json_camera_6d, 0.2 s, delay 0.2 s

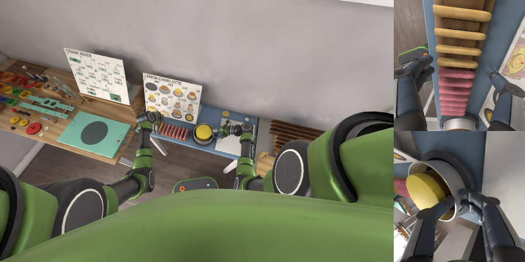R 125 28 958, -49 25 83, 83 41 37, 1, tips 0 -11 146, 12 7 146, -12 8 146. L -270 -38 993, 0 42 91, 28 -87 40, 96, tips 0 58 146, 12 -56 146, -12 -56 146. Base. Camera 933, 0 -42 -91
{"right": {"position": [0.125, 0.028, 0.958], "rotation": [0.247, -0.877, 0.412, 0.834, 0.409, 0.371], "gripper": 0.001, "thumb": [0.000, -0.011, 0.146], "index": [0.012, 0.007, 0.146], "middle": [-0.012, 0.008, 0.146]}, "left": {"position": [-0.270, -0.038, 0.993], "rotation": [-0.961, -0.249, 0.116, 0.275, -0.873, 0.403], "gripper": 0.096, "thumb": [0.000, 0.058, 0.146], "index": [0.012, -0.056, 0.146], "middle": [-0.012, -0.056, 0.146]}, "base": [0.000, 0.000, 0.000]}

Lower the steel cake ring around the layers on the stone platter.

{"right": {"position": [0.127, 0.025, 0.952], "rotation": [0.247, -0.877, 0.412, 0.833, 0.410, 0.372], "gripper": 0.009, "thumb": [0.000, -0.015, 0.145], "index": [0.012, 0.011, 0.146], "middle": [-0.012, 0.012, 0.146]}, "left": {"position": [-0.268, -0.028, 1.011], "rotation": [-0.959, -0.257, 0.120, 0.284, -0.870, 0.403], "gripper": 0.082, "thumb": [0.000, 0.051, 0.146], "index": [0.012, -0.048, 0.146], "middle": [-0.012, -0.048, 0.146]}, "base": [0.000, 0.000, 0.000]}
